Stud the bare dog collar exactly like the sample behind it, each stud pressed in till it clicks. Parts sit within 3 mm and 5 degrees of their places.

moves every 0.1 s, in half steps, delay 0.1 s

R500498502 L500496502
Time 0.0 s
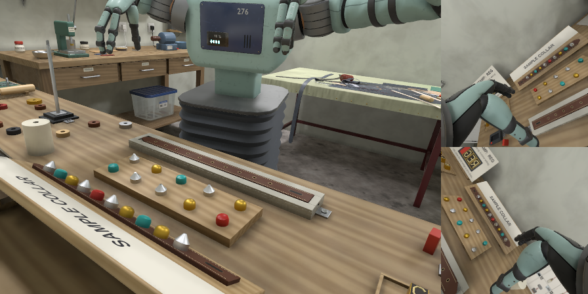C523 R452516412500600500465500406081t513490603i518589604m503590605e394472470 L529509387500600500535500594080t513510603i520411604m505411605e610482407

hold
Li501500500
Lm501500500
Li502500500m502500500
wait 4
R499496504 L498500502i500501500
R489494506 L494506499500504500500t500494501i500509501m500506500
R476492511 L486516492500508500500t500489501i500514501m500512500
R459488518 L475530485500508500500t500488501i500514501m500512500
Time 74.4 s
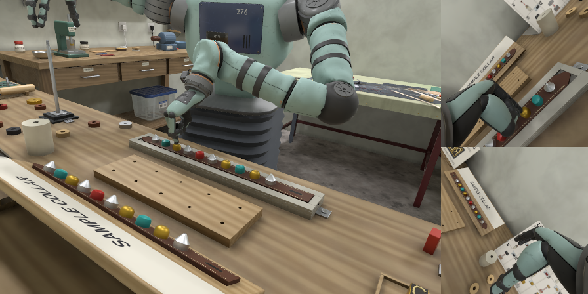C523 R414507427500600500465500406081t513490603i518589604m503590605e384469513 L480564409499600499557502582000t518463567i514460605m505464563e564537407

hold
L502488502
L502472502i499499500
L502474502i499500500
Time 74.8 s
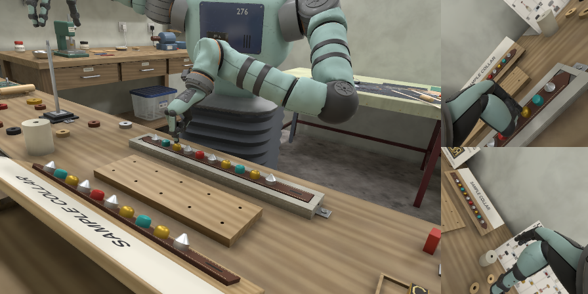C523 R414507427500600500465500406081t513490603i518589604m503590605e384469513 L480562409499600499558502582000t518463567i515459605m505464563e563536406

hold
Li500499500
R502498502
hold
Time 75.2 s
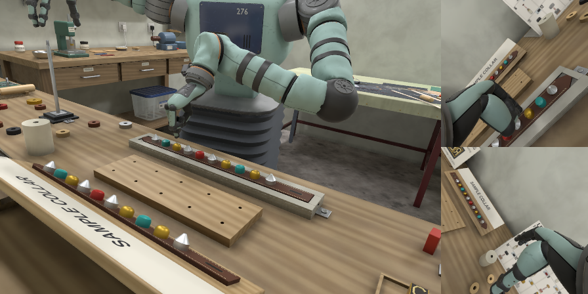C523 R414507427500600500465500406081t513490603i518589604m503590605e384469513 L480561409499600498557502582000t518463567i514460604m505464563e563536406

L502500502502500500500i500501500
L501504504504502497500i500502499
L501504506i500501500
L503500504
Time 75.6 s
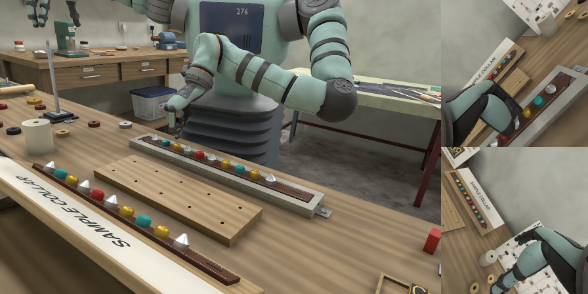C523 R414507427500600500465500406081t513490603i518589604m503590605e384469513 L480562410500600500558500581000t518463567i515461604m505464563e562536406

hold
hold
L515498493
L527498482
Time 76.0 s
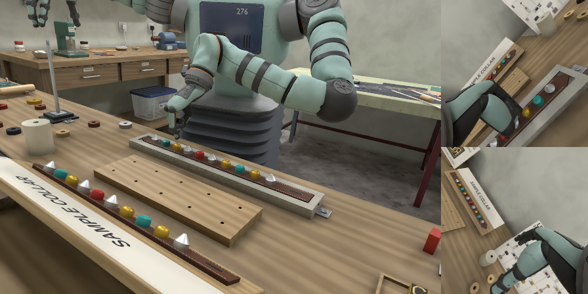C523 R414507427500600500465500406081t513490603i518589604m503590605e384469513 L481562409500600500558500581000t518463567i514460605m505464563e564536406

L534498477
L535498479
L522500488
L507504497
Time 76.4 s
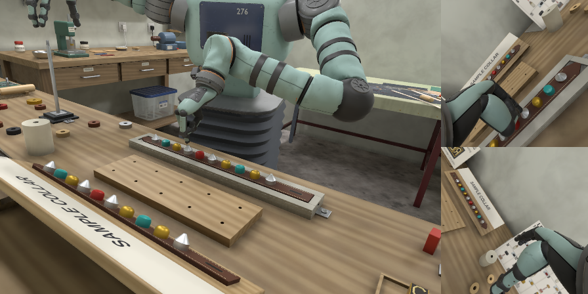C523 R414507427500600500465500406081t513490603i518589604m503590605e384469513 L487562405500600500558500581000t518463567i514460605m505464563e571535405

L502508500
L502510502
L503512504
L505514503
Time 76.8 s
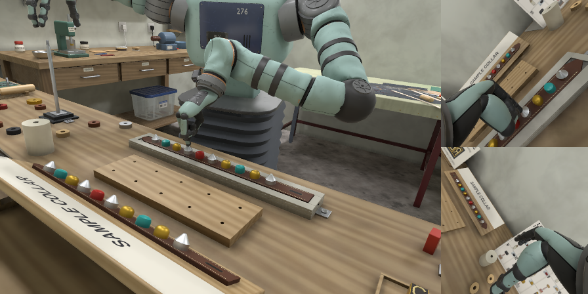C523 R414507427500600500465500406081t513490603i518589604m503590605e384469513 L487563405499600500558501581000t518463567i514460604m505464563e572536406

L505518505i500499500
L505522505
L505526505
L505528507i500499500
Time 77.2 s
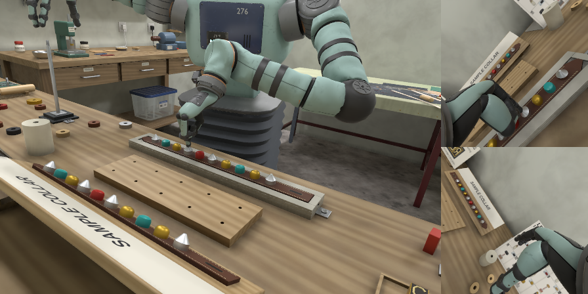C523 R414507427500600500465500406081t513490603i518589604m503590605e384469513 L486564404499600499558502581000t518463567i515461604m505464563e572536406

hold
L502498500500500500500
hold
Li500499500
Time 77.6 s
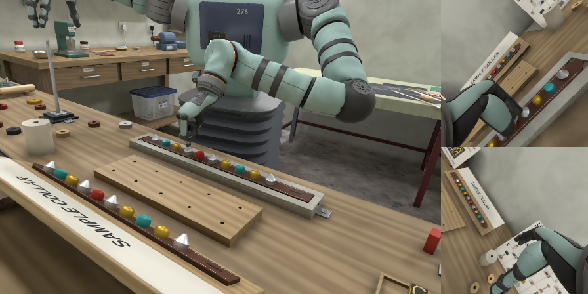C523 R414507427500600500465500406081t513490603i518589604m503590605e384469513 L486564404499600499558502582000t518463567i515462604m505464563e572536406

Li500499500
hold
L503496504i500498501
L502484502i499498501
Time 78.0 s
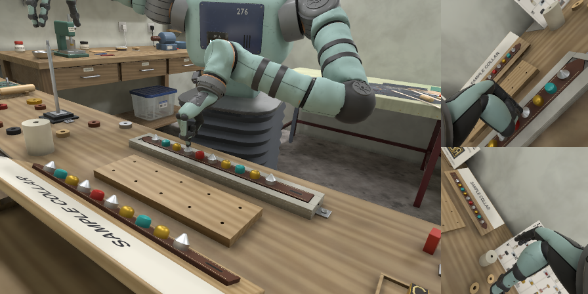C523 R414507427500600500465500406081t513490603i518589604m503590605e384469513 L487564404499600499558502582000t518463567i515462604m505464563e572536406

L502472502i499496501
R502498502 L502478502i499498501
Li500499500
hold
